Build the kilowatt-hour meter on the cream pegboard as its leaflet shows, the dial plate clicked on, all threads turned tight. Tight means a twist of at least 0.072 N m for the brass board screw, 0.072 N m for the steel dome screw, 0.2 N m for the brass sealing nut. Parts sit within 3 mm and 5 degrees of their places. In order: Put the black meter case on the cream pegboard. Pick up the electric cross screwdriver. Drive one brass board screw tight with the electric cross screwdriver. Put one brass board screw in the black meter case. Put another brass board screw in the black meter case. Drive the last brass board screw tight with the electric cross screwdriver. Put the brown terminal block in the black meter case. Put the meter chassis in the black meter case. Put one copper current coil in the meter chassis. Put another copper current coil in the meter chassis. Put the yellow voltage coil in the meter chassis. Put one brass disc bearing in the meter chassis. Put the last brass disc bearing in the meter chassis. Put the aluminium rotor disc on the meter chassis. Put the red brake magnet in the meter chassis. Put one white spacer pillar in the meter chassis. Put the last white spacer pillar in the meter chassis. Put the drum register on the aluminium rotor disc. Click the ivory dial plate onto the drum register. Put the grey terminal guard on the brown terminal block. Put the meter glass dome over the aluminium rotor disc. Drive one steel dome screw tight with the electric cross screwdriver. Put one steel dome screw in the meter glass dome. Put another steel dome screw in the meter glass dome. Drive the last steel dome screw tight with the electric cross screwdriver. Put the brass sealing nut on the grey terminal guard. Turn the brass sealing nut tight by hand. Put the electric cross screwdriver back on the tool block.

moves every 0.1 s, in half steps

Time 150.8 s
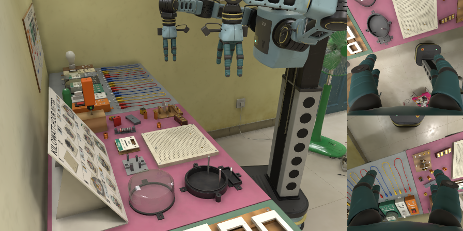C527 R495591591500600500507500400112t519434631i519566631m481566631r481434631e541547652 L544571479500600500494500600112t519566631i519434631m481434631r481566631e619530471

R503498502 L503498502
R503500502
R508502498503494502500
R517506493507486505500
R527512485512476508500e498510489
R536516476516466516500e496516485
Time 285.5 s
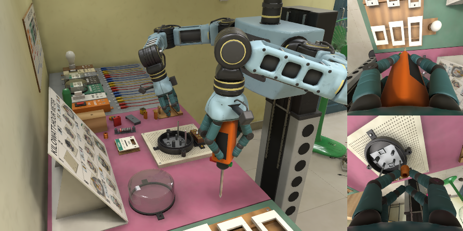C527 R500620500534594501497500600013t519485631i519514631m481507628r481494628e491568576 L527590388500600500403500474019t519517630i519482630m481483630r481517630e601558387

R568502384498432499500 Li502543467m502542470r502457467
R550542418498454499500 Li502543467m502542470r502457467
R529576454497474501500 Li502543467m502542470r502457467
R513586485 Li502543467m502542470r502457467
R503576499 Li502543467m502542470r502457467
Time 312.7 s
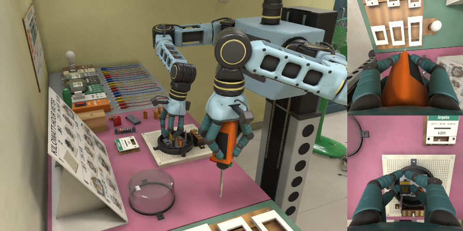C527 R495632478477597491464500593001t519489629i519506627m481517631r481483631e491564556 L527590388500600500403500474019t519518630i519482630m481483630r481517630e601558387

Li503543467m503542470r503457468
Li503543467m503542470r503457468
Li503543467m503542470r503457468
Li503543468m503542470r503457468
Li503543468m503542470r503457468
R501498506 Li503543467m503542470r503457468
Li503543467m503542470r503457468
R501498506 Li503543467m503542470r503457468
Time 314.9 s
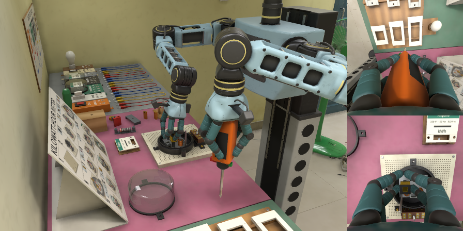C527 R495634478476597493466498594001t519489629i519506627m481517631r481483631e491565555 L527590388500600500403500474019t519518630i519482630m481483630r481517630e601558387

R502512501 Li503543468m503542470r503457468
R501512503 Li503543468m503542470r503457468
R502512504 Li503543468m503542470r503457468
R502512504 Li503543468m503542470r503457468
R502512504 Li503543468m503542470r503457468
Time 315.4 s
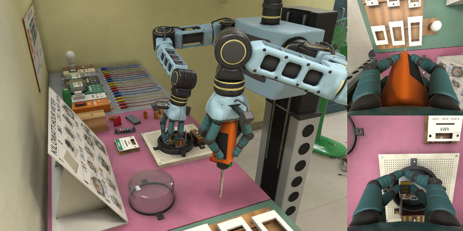C527 R495637478476597493466498594001t519489629i519506627m481517631r481483631e491566555 L527590388500600500403500474019t519518630i519482630m481483630r481517630e601558387

R501512503 Li503543468m503542470r503457468
R501512503 Li503543468m503542470r503457468
R502512501 Li503543468m503542470r503457468
R502512501 Li503543468m503542470r503457468
R503512502 Li503543468m503542470r503457468
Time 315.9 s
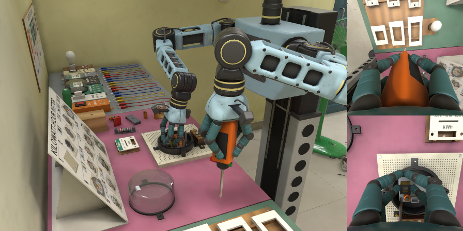C527 R495639478476597493466498594001t519489629i519506627m481517631r481483631e491568555 L527590388500600500403500474019t519518630i519482630m481483630r481517630e601558387

R502510504 Li503543468m503542470r503457468
Li503543468m503542470r503457468
R501502503 Li503543468m503542470r503457468
Li503543468m503542470r503457468
Li503543468m503542470r503457468
Li503543468m503542470r503457468
Li503543468m503542470r503457468
Li503543468m503542470r503457468
Rt500499500i500502501m500491497r500509497 Li503543468m503542470r503457468
Rt500495501i500508502m500497498r500503498 Li503543468m503542470r503457468
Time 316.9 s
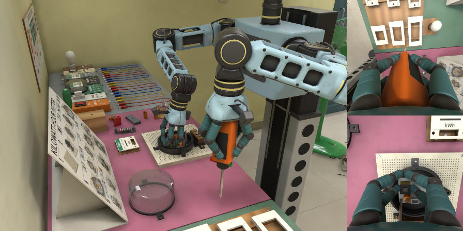C527 R495640478476597493466498594002t519488629i519507628m481517631r481483631e491568555 L527590388500600500403500474019t519518630i519482630m481483630r481517630e601558387

Rt500491502i500514504m500503500r500497500 Li503543468m503542470r503457468
Rt500491502i500514503m500504500r500496500 Li503543468m503542470r503457468
Rm500504500r500496500 Li503543468m503542470r503457468
Li503543468m503542470r503457468
Rm500501500r500499500 Li503543468m503542470r503457468
Li503543468m503542470r503457468
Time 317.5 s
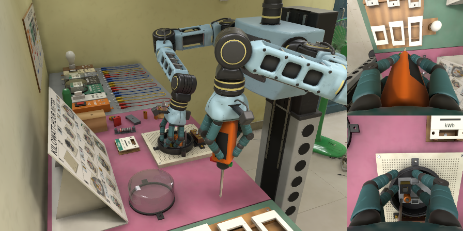C527 R495640478476597493466498594026t519479631i519521631m481522631r481478631e491568555 L527590388500600500403500474019t519518630i519482630m481483630r481517630e601558387

Li503543468m503542470r503457468
Li503543468m503542470r503457468
R502484504 Li503543468m503542470r503457468
R502460504 Li503543468m503542470r503457468
R497438525501510498500 Li503543468m503542470r503457468
R489426558503526492500 Li503543468m503542470r503457468
R480434598504548483500 Li503543468m503542470r503457468
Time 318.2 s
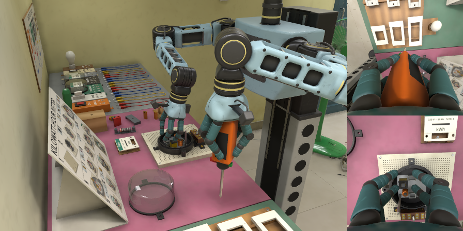C527 R495635479476597493467498595027t519479631i519522631m481522631r481478631e491565558 L527590388500600500403500474019t519518630i519482630m481483630r481517630e601558387

R473454630503566475500 Li503543468m503542470r503457468
R470474645500580468500e506492628 Li503543468m503542470r503457468
R469490646498586464500 Li503543468m503542470r503457468
R471498643495590465500 Li503543468m503542470r503457468
R472502642492590465500 Li503543468m503542470r503457468
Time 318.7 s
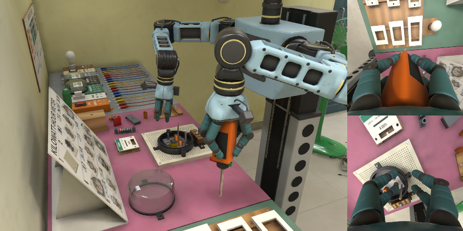C527 R489627506494600500518501598027t519479631i519522631m481522631r481478631e492563582 L527590388500600500403500474019t519518630i519482630m481483630r481517630e601557387

R473504644488590468500 Li503543468m503542470r503457468
R471506648486590468500 Li503543468m503542470r503457468
R472514649483586471500 Li503543468m503542470r503457468
R473520644482578477500 Li503543468m503542470r503457468
R479530624484562484500 Li503543468m503542470r503457468
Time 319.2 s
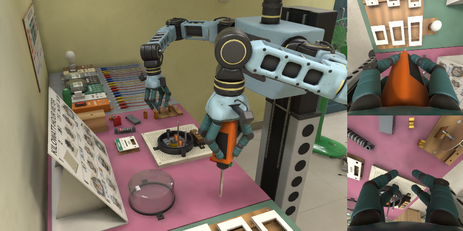C527 R484629533512598487570501572027t519479631i519522631m481522631r481478631e506566610 L527590388500600500403500474019t519518630i519482630m481483630r481517630e601557387

R485536595488546489500 Li503543468m503542470r503457468
R491534559493528493500 Li503543468m503542470r503457468
R496522531 Li503543468m503542470r503457468
R498510513 Li503543468m503542470r503457468
Li503543468m503542470r503457468
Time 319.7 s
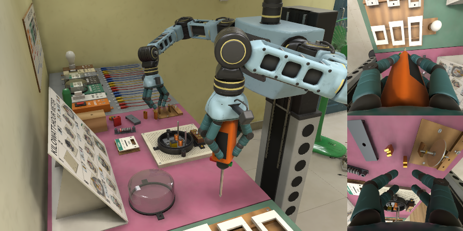C527 R481635545514597479583500556027t519479631i519522631m481522631r481478631e515566619 L527590388500600500403500474019t519518630i519482630m481483630r481517630e601557387

Li503543468m503542470r503457468
Li503543468m503542470r503457468
Li503543468m503542470r503457468
R502500501 Li503543468m503542470r503457468
Li503543468m503542470r503457468
R503502499 Li503543468m503542470r503457468
Li503543468m503542470r503457468
R503500499 Li503543468m503542470r503457468
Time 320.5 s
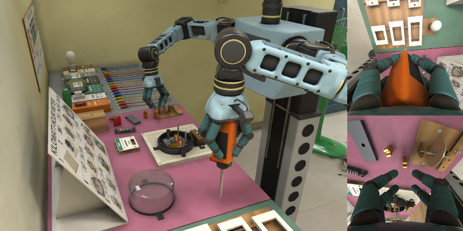C527 R481635545514597479583500556027t519479631i519522631m481522631r481478631e515566619 L527590388500600500403500474019t519518630i519482630m481483630r481517630e601557387

Li503543468m503542470r503457468
Li503543468m503542470r503457468
Li503543468m503542470r503457468
Li503543468m503542470r503457468
R502502501t500504500i500496500m500496500r500504500 Li503543468m503542470r503457468
R502516501 Li503543468m503542470r503457468
R502530501t500501500i500499500m500499500r500501500 Li503543468m503542470r503457468
R502540501t500504499i500495499m500495499r500505499 Li503543468m503542470r503457468
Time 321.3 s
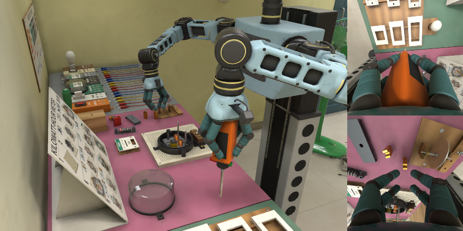C527 R481638545514597479583500556021t519481631i519519631m481519631r481481631e515567619 L527590388500600500403500474019t519518630i519482630m481483630r481517630e601557387

R502542501t500501500i500500501m500501500r500499500 Li503543468m503542470r503457468
R502536501t500504499i500495499m500495499r500504499 Li503543468m503542470r503457468
R502526501t500506498i500491497m500491497r500509497 Li503543468m503542470r503457468
Rt500499500i500501500m500500501r500500501 Li503543468m503542470r503457468
Rt500497501i500503501 Li503543468m503542470r503457468
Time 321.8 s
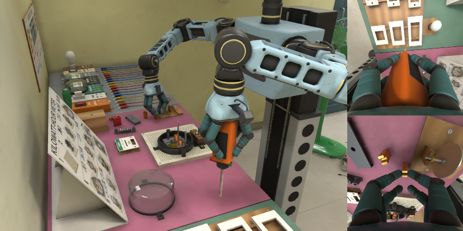C527 R481643545514597479583500556012t519486630i519514630m481514630r481486630e514569618 L527590388500600500403500474019t519518630i519482630m481483630r481517630e601557387

Li503543468m503542470r503457468
Rr500498501 Li503543468m503542470r503457468
Rm500501500 Li503543468m503542470r503457468
Li503543468m503542470r503457468
Rt500505500i500495500m500495500r500505500 Li503543468m503542470r503457468
Li503543468m503542470r503457468
R502500504t500505500i500495500m500495500r500505500 Li503543468m503542470r503457468
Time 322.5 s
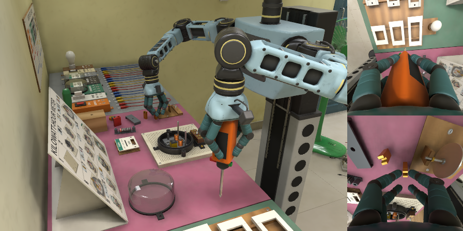C527 R481644545514597479583500556010t519487631i519513631m481513631r481487631e514569618 L527590388500600500403500474019t519518630i519482630m481483630r481517630e601557387

Rt500505500i500495500m500495500r500505500 Li503543468m503542470r503457468
Rt500505500i500495500m500495500r500505500 Li503543468m503542470r503457468
Rt500499500i500499500m500495500r500505500 Li503543468m503542470r503457468
Rt500499500m500495500r500505500 Li503543468m503542470r503457468
Rt500503499i500496498m500498499r500502499 Li503543468m503542470r503457468
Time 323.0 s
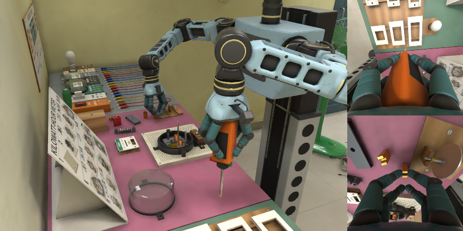C527 R481644545514597479583500556008t519488632i519512632m481507631r481493631e514569618 L527590388500600500403500474019t519518630i519482630m481483630r481517630e601557387

R502498501t500508498i500491497m500494497r500506497 Li503543468m503542470r503457468
R502494501t500511496i500487495m500490494r500510494 Li503543468m503542470r503457468
R502486501t500509496 Li503543468m503542470r503457468
R503468499i500486494 Li503543468m503542470r503457468
R505450489500502500500m500491496r500509496 Li503543468m503542470r503457468
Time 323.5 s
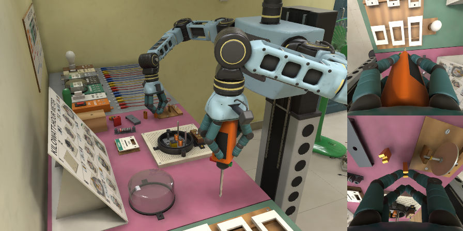C527 R481641545514597479583500556004t519491631i519511632m481506630r481494630e514568618 L527590388500600500403500474019t519518630i519482630m481483630r481517630e601557387

R511436456500504500500e480486484 Li503543468m503542470r503457468
R519432420500508500500e461486465 Li503543468m503542470r503457468
R527438385500510500500e437488437 Li503543468m503542470r503457468
R530448362500512500500e427494420 Li503543468m503542470r503457468
R533458350500514500500e420492401 Li503543468m503542470r503457468
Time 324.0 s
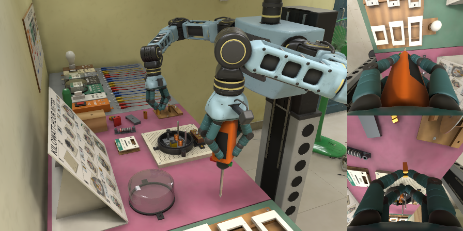C527 R485630527512597479586500551004t519491631i519511632m481506630r481494630e507566611 L527590388500600500403500474019t519518630i519482630m481483630r481517630e601557387

R536464347498516499500 Li503543468m503542470r503457468
R538468346498518499500 Li503543468m503542470r503457468
R538470344497518501500 Li503543468m503542470r503457468
R538476344497516501500 Li503543468m503542470r503457468
R536488350497514501500 Li503543468m503542470r503457468
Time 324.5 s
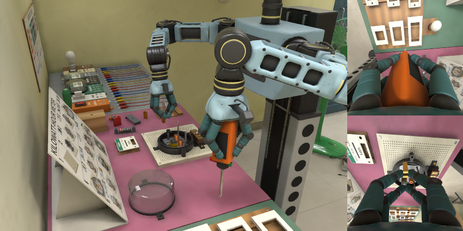C527 R492624497510597478591499541004t519491631i519511632m481506630r481494630e494565588 L527590388500600500403500474019t519518630i519482630m481483630r481517630e601558387

R532514374497512501500 Li503543468m503542470r503457468
R524542405 Li503543468m503542470r503457468
R515558443 Li503543468m503542470r503457468
R507560473 Li503543468m503542470r503457468
R502544494499502502500 Li503543468m503542470r503457468
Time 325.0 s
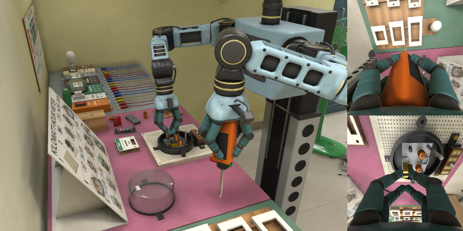C527 R496632481510597477593499537004t519491631i519511632m481506630r481494630e490569570 L527590388500600500403500474019t519518630i519482630m481483630r481517630e601558387

R502524501 Li503543468m503542470r503457468
Li503543468m503542470r503457468
Li503543468m503542470r503457468
Li503543468m503542470r503457468
Li503543468m503542470r503457468
Li503543468m503542470r503457468
Li503543468m503542470r503457468
R499498504 Li503543468m503542470r503457468
Li503543468m503542470r503457468
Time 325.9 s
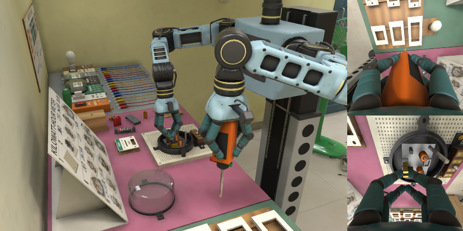C527 R496634481509597477593500536004t519491631i519511632m481506630r481494630e491570569 L527590388500600500403500474019t519518630i519482630m481483630r481517630e601558387

Li503543468m503542470r503457468
R502498504 Li503543468m503542470r503457468
Li503543468m503542470r503457468
Li503543468m503542470r503457468
Li503543468m503542470r503457468
Li503543468m503542470r503457468
R501500503499500497500 Li503543468m503542470r503457468
R499502502501500496500 Li503543468m503542470r503457468
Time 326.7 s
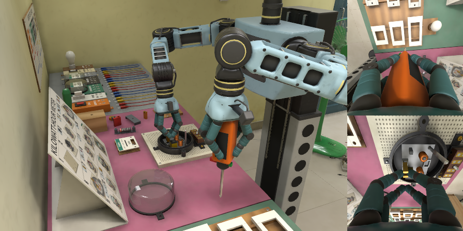C527 R495634481509597477593500536004t519491631i519511632m481506630r481494630e491570570 L527590388500600500403500474019t519518630i519482630m481483630r481517630e601558387

R499504502502500494500 Li503543468m503542470r503457468
R501506503 Li503543468m503542470r503457468
R501506503 Li503543468m503542470r503457468
R501506503 Li503543468m503542470r503457468
R501508503 Li503543468m503542470r503457468
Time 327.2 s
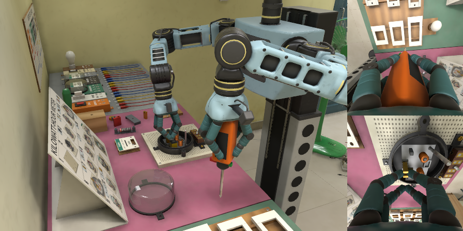C527 R495635481512597478593497536004t519491631i519511632m481506630r481494630e491571569 L527590388500600500403500474019t519518630i519482630m481483630r481517630e601558387

R502508504 Li503543468m503542470r503457468
R502508504 Li503543468m503542470r503457468
R502506504 Li503543468m503542470r503457468
R501506503 Li503543468m503542470r503457468
R501506503 Li503543468m503542470r503457468
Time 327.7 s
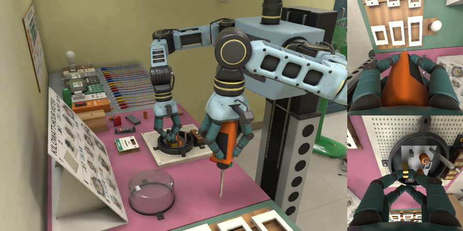C527 R495637481512597478593497536004t519491631i519511632m481506630r481494630e491572569 L527590388500600500403500474019t519518630i519482630m481483630r481517630e601558387

Li503543468m503542470r503457468
Li503543468m503542470r503457468
Li503543468m503542470r503457468
Li503543468m503542470r503457468
Rt500507498i500485494 Li503543468m503542470r503457468
Li503543468m503542470r503457468
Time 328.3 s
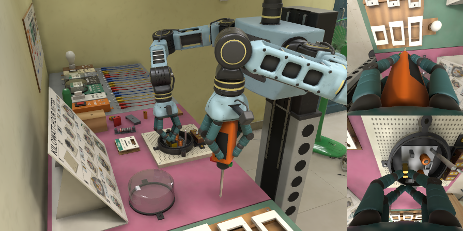C527 R495637481512597478593497536004t519490631i519511631m481506630r481494630e491572569 L527590388500600500403500474019t519518630i519482630m481483630r481517630e601558387

Li503543468m503542470r503457468
R502490501 Li503543468m503542470r503457468
R502478501 Li503543468m503542470r503457468
R503472502 Li503543468m503542470r503457468
Li503543468m503542470r503457468
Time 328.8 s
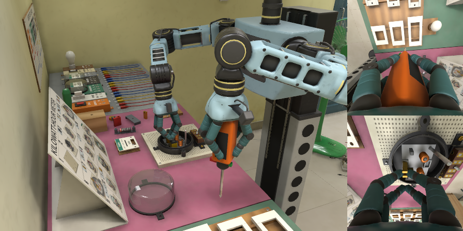C527 R495635481512597478593497536004t519490632i519510631m481506630r481494630e491571569 L527590388500600500403500474019t519518630i519482630m481483630r481517630e601558387

Li503543468m503542470r503457468
R501496503 Li503543468m503542470r503457468
Li503543468m503542470r503457468
Li503543468m503542470r503457468
Li503543468m503542470r503457468
R503502502502498501500 Li503543468m503542470r503457468
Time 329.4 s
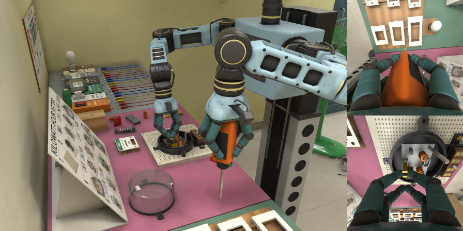C527 R495634481512597478593497536004t519490632i519510631m481506630r481494630e491570569 L527590388500600500403500474019t519518630i519482630m481483630r481517630e601558387

R503504499506496502500 Li503543468m503542470r503457468
R504508498509496504500 Li503543468m503542470r503457468
R504508498 Li503543468m503542470r503457468
R503508499 Li503543468m503542470r503457468
R501508503 Li503543468m503542470r503457468
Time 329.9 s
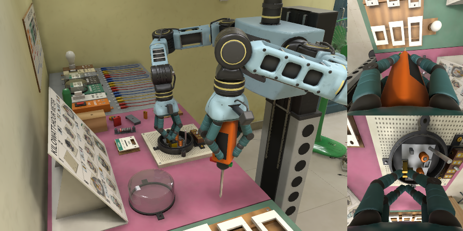C527 R496635480511598482592497538004t519490632i519510631m481506630r481494630e491570566 L527590388500600500403500474019t519518630i519482630m481483630r481517630e601558387

R502508504 Li502543468m503542470r503457468
R502508504 Li502543468m503542470r503457468
R503508502 Li502543467m503542469r503457468
R502506501 Li502543467m503542469r503457468
R502506501 Li502543468m503542470r503457468
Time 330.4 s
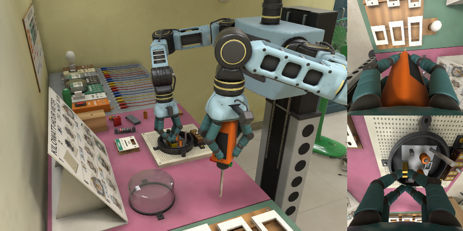C527 R496637480510598483592497538004t519490632i519510631m481506630r481494630e491571566 L527590388500600500403500474019t519518630i519482630m481483630r481517630e601558387

R501506503 Li502543468m503542470r503457468
R502506504 Li502543468m503542470r503457468
Li502543467m503542469r503457468
R501498503 Li502543467m503542469r503457468
R502498501 Li502543468m503542470r503457468
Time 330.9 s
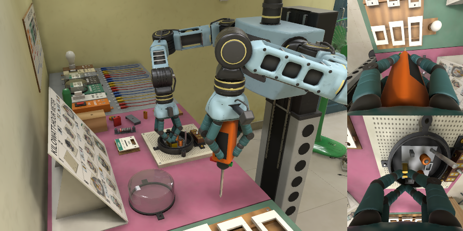C527 R496638481510598483592497538004t519490632i519510631m481506630r481494630e491571566 L528590388500600500403500474019t519518630i519482630m481483630r481517630e601558387

Rt500509496i500487494 Li502543468m503542470r503457468
Li502543468m503542470r503457468
Li502543467m503542469r503457468
Li502543467m503542469r503457468
Li502543468m503542470r503457468
